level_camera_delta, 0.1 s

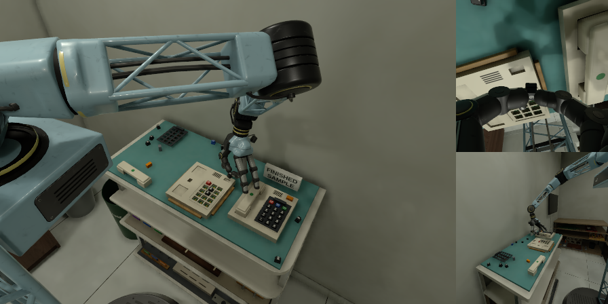R 36 799 746, -16 96 -24, 63 -9 -77, 6, tips 0 -16 158, 30 115 164, 0 13 160, -30 115 164. Base. Camera 896, 2 68 74, 100 -3 0

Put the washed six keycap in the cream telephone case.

R483502484500449500498t500500499i500500500m500498499 B500500500
